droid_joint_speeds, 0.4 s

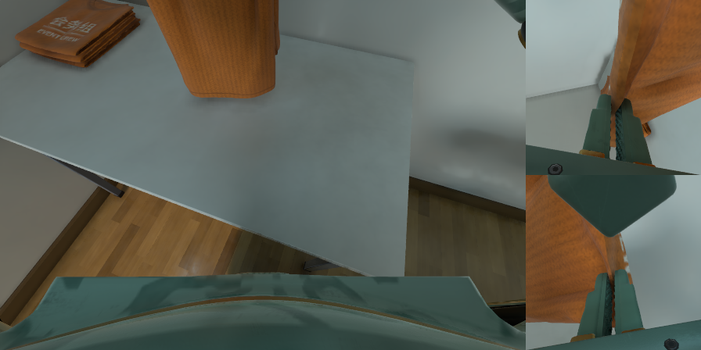R joints 109 18 -72 95 -157 85 136, 649 20 373, 81 35 -48, 52 -6 85, 5. L joints 115 31 -79 99 84 -118 13, 662 181 372, 82 26 -51, -54 6 -84, 7. Torso joints 236. Base. Head 0 63. Camera 175 0 469, 45 0 -89, 0 -100 0

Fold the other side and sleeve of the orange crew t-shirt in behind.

[0.11, -0.03, -0.14, -0.01, -0.10, 0.05, 0.17, 0.96, -0.06, 0.02, 0.06, -0.04, -0.22, 0.26, -0.24, 0.94, 0.000, 0.000, 0.000, 0.000, 0.00, 0.00]
